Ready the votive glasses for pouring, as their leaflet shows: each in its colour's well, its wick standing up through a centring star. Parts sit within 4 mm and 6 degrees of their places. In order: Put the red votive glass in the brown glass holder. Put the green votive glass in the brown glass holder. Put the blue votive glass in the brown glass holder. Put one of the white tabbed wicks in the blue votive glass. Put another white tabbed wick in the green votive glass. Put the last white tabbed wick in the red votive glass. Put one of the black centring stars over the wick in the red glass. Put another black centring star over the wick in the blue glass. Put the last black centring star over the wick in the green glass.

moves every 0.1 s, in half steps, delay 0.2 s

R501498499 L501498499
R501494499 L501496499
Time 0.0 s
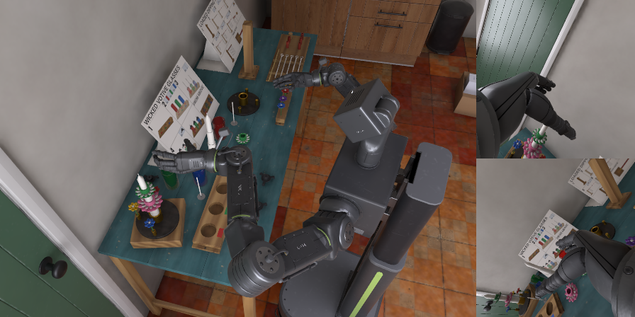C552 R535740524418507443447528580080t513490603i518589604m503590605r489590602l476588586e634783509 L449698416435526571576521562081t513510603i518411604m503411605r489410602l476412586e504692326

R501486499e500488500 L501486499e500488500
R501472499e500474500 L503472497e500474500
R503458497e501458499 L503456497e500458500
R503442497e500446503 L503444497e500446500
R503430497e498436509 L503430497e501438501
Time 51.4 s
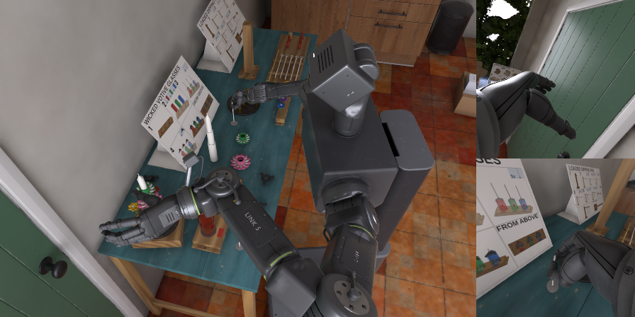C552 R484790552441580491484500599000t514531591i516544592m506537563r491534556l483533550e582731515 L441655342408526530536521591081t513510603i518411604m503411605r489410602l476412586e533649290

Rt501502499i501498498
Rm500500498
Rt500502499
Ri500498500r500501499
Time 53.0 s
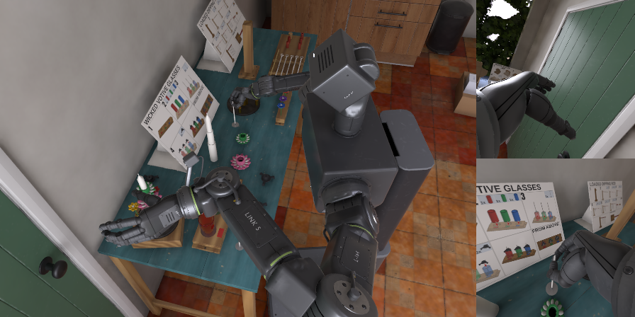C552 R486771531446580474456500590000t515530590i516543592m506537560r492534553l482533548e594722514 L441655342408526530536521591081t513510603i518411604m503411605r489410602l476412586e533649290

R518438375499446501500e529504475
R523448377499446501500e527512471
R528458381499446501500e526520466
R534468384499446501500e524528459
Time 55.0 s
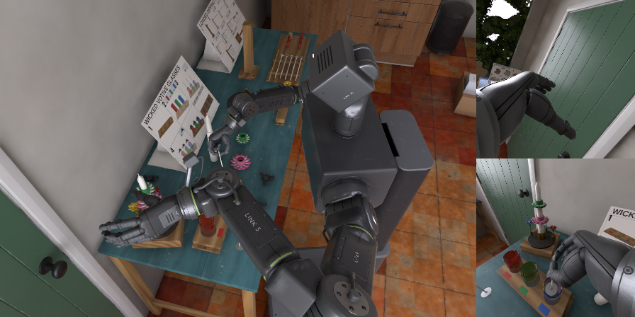C552 R474760457498580440400500503000t515530590i516543592m506537560r492534553l482533548e566738514 L441655341408526530536521591081t513510603i518411604m503411605r489410602l476412586e534649290

hold
R497504500
R493510499
R490526499
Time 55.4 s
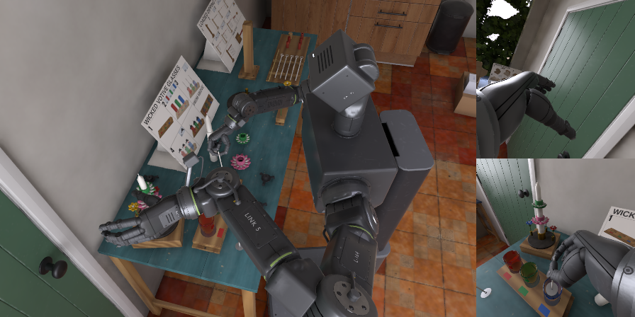C552 R474760457498580440400500503000t515530590i516543592m506537560r492534553l482533548e566739514 L441655341408526530536521591081t513510603i518411604m503411605r489410602l476412586e534649290

R487544499
R490562499
R496574499
R500578500
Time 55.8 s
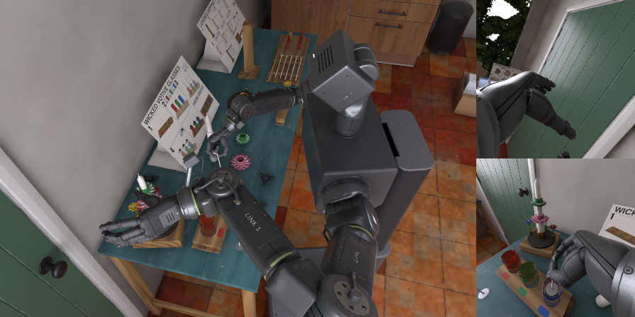C552 R472764457498580440400500502000t515530590i516543592m506537560r492534553l482533548e565740513 L441655341408526530536521591081t513510603i518411604m503411605r489410602l476412586e534649290

R503576500
R503568500
R503558500
R503548500
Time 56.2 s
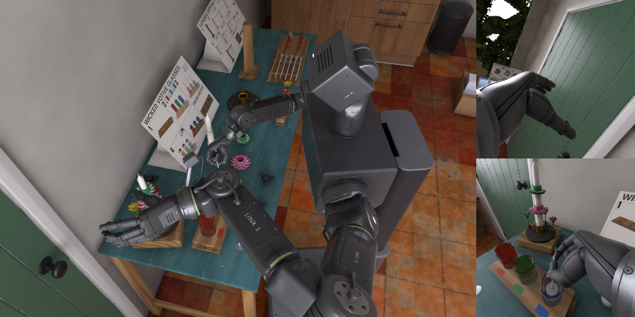C552 R472777457498580439400500502000t515530590i516543592m506537560r492534553l482533548e566743510 L441655341408526530536521591081t513510603i518411604m503411605r489410602l476412586e534649290

R503538500
R501530501
R501520501
R501516501
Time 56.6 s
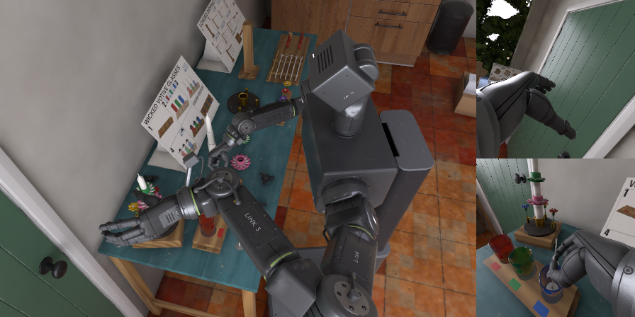C552 R472784457498580439400500502000t515530590i516543592m506537560r492534553l482533548e566745508 L441655341408526530536521591081t513510603i518411604m503411605r489410602l476412586e534649290

R503510500
hold
hold
hold
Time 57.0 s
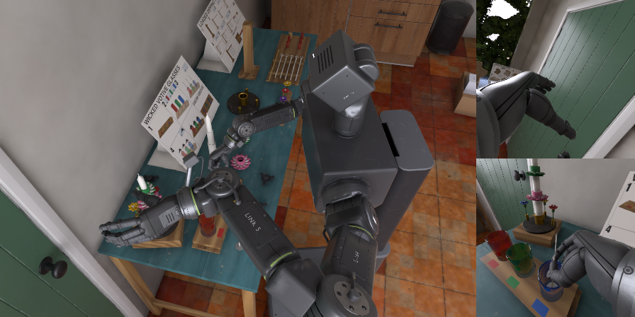C552 R472786457498580440400500502000t515530590i516543592m506537560r492534553l482533548e566745508 L441655341408526530536521591081t513510603i518411604m503411605r489410602l476412586e534649290

Rt500501500i500499499
Rt500501500i500499500
Rt500499500i500501500
Rt500498500i500502501
Rt500497500i500503500
Rt500497500i500503500
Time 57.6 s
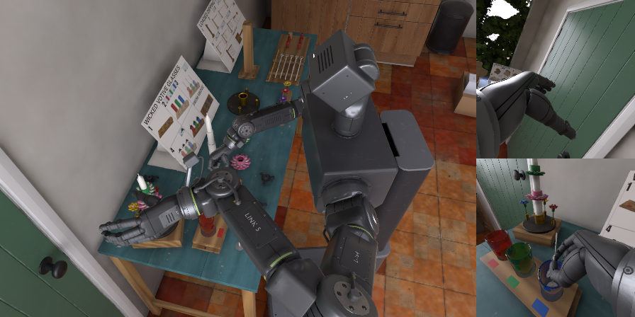C552 R472786457498580440400500503000t515529590i516544592m506537560r492534553l482533548e566745508 L441655341408526530536521591081t513510603i518411604m503411605r489410602l476412586e534649290

Rt500493500i499510499m500500501r500500501l500500501
Rt499492500i498511499m500500502
Rt499495500r500500502
Rt500499500l500500501
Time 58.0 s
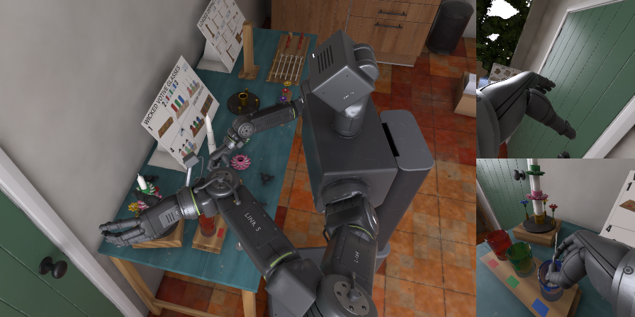C552 R472786457498580440400500503011t514522590i515554592m506537561r492534554l482533549e566745508 L441655341408526530536521591081t513510603i518411604m503411605r489410602l476412586e534649290

hold
hold
R500492506m500500501
R500484511
R498468520
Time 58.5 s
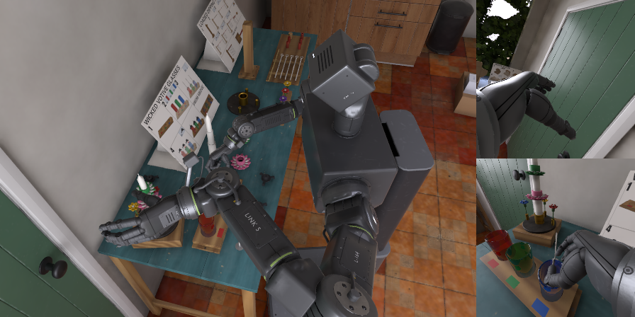C552 R472786457498580440400500503012t514522590i514557591m506537562r492534555l482533550e566745508 L441655341408526530536521591081t513510603i518411604m503411605r489410602l476412586e534649290

R491454524
R472444518500504500500
R452444508501506499500
R432464491501510499500
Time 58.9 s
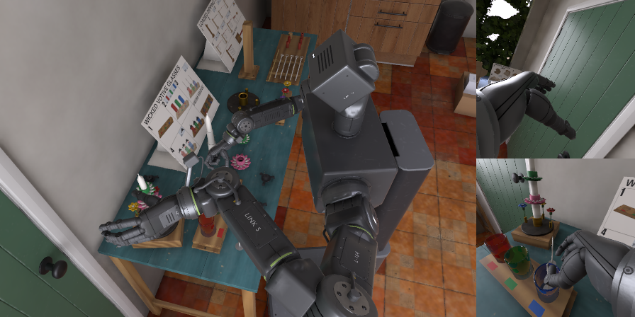C552 R470781460498580440400500503012t514522590i514557592m506537563r492534555l482533550e565742511 L441655342408526530536521591081t513510603i518411604m503411605r489410602l476412586e534649290

R421494482503512500500
R426534477501512501500
R435562478501512501500
R454568482501510501500
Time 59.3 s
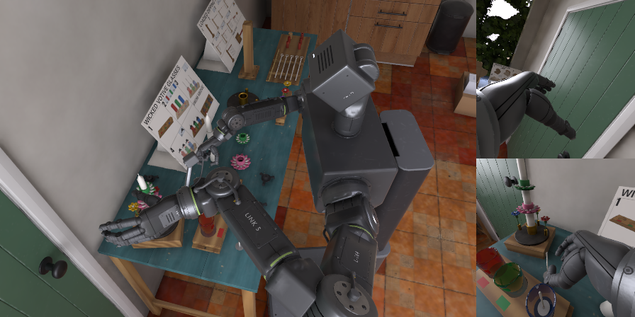C552 R459778459495580440400501508012t514522590i514557592m506537563r492534555l482533550e556747507 L441655341408526530536521591081t513510603i518411604m503411605r489410602l476412586e534649290

R470560488501508501500
R486538492501506501500
R493520496
hold
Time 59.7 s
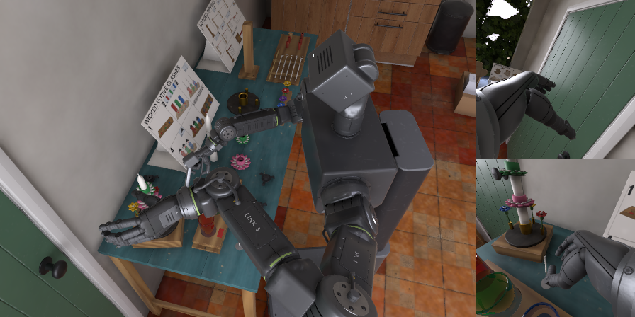C552 R452788456492580441401500513012t514522590i514557592m506537563r492534555l482533550e551751501 L441655341408526530536521591081t513510603i518411604m503411605r489410602l476412586e534649290

hold
hold
hold
hold
hold
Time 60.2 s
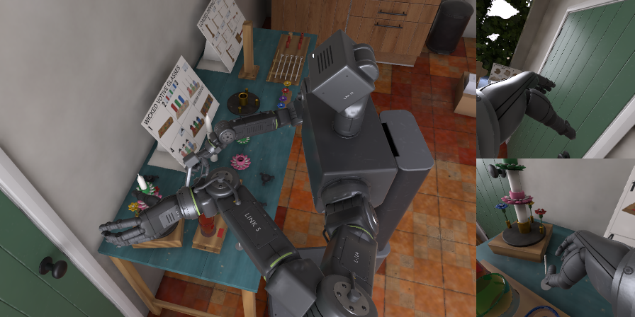C552 R452789456492581441401500514012t514522590i514557592m506537563r492534555l482533550e551752500 L441655341408526530536521591081t513510603i518411604m503411605r489410602l476412586e534649290

hold
R503500503
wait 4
R501500496
R501500490
R499502483
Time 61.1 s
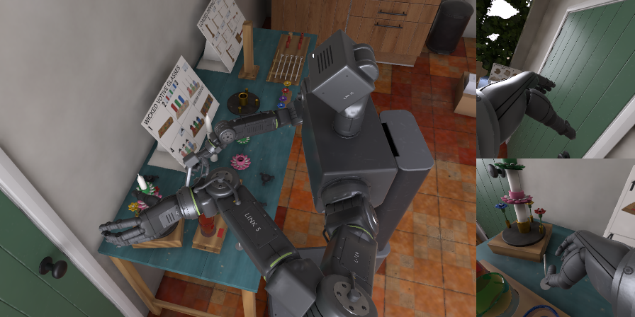C552 R452789456492581441401500514012t514522590i514557592m506537563r492534555l482533550e551752500 L441655341408526530536521591081t513510603i518411604m503411605r489410602l476412586e534649290

R498504479
R498504479
R498504482
hold
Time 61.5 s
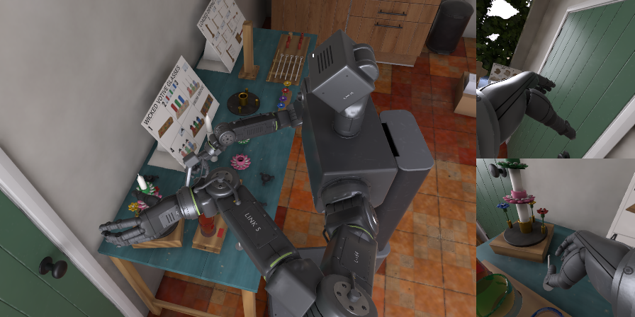C552 R452790454492581441401500514012t514522590i514557592m506537563r492534555l482533550e550753498 L441655341408526530536521591081t513510603i518411604m503411605r489410602l476412586e534649290

hold
hold
hold
R503500500
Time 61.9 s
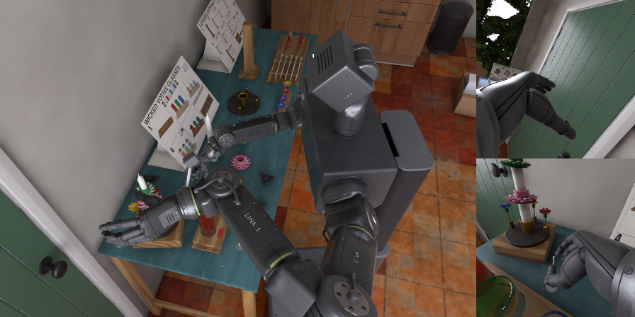C552 R451790452492581441401500514012t514522590i514557592m506537563r492534555l482533550e550754497 L441655341408526530536521591081t513510603i518411604m503411605r489410602l476412586e534649290

R504500498t500502500i500497500
Rt500505500i501495500
hold
Ri501495500
Rt500502500i500495500
Ri500495500
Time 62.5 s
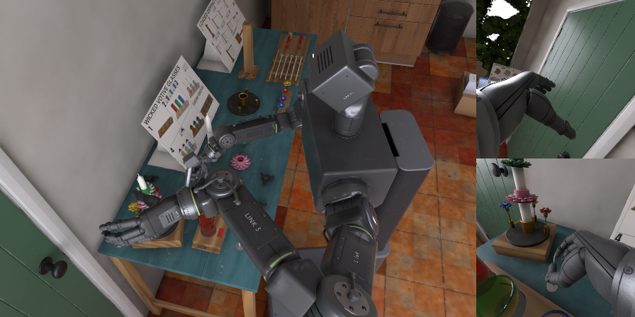C552 R452790452492581441401500514005t514526590i515552592m506537563r492534555l482533550e550754497 L441655341408526530536521591081t513510603i518411604m503411605r489410602l476412586e534649290

Rt500502500i500495500
Rt500502500i501495500
Rt500503500i501495500
Rt500504500
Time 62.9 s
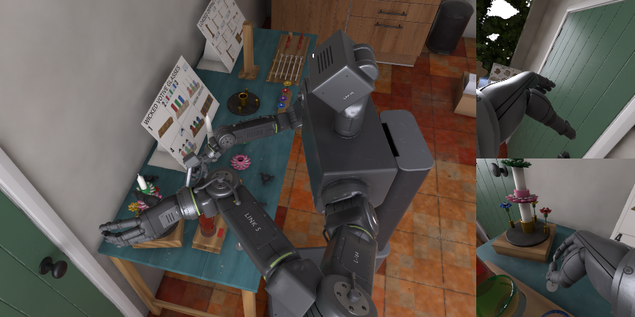C552 R452790452492581441401500514000t515528590i516546592m506537563r492534555l482533550e550754497 L441655341408526530536521591081t513510603i518411604m503411605r489410602l476412586e534649290

Rt500504500
Rt500501499i500498499
Rt500500499m500500498r500500499l500500499
hold
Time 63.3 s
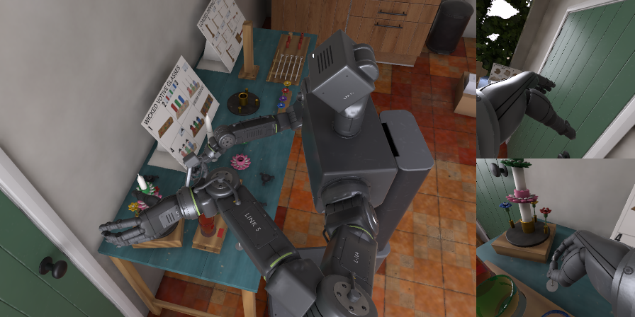C552 R452790452492581441401500514000t514531591i516543592m506537563r492534555l482533550e550754497 L441655341408526530536521591081t513510603i518411604m503411605r489410602l476412586e534649290

Rr500500498
hold
hold
R501490501
R503478500
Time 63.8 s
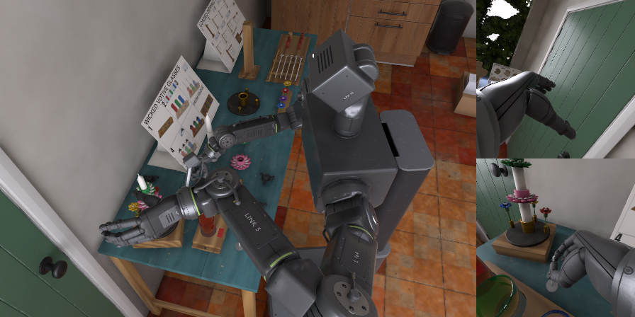C552 R452790452492581441401500514000t514529590i516543592m506537561r492534553l482533549e550754497 L441655341408526530536521591081t513510603i518411604m503411605r489410602l476412586e534649290

R504454498501498499500
R507430495501494499500
R511404488500488500500
R516386482500482500500
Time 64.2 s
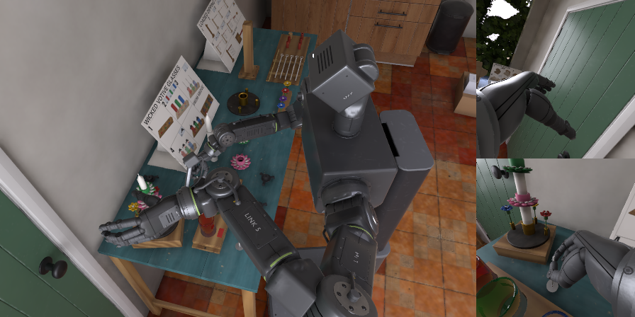C552 R452783452493581442401500512000t514529590i516543592m506537561r492534553l482533549e550753499 L441655341408526530536521591081t513510603i518411604m503411605r489410602l476412586e534649290

R522376477500478500500
R526372472500474500500
R535384462500472500500
R546406453500470500500
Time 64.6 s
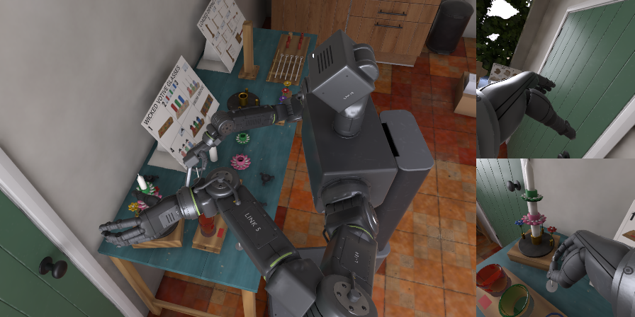C552 R454767449498581442400500503000t514529590i516543592m506537561r492534553l482533549e546749504 L441655341408526530536521591081t513510603i518411604m503411605r489410602l476412586e534649290

R558448440500470500500
R565488432499472499500
R560514438499476499500
R548524451499482499500
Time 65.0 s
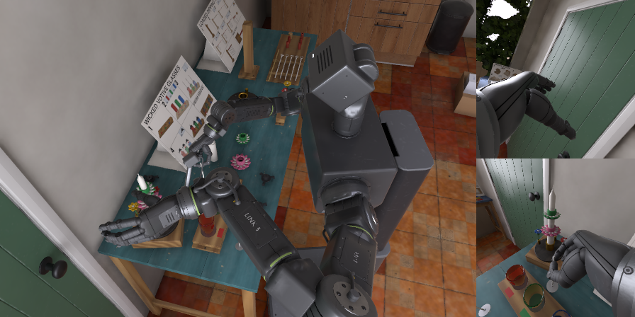C552 R462756441507582442401500488000t514529590i516543592m506537561r492534553l482533549e543746507 L441655341408526530536521591081t513510603i518411604m503411605r489410602l476412586e534649290

R530520471
hold
hold
hold
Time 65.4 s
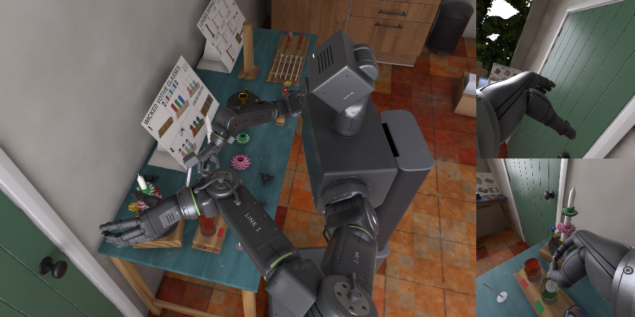C552 R468760434512581443402500481000t514529590i516543592m506537561r492534553l482533549e545748505 L441655341408526530536521591081t513510603i518411604m503411605r489410602l476412586e534649290

hold
hold
R501506499
R500516497
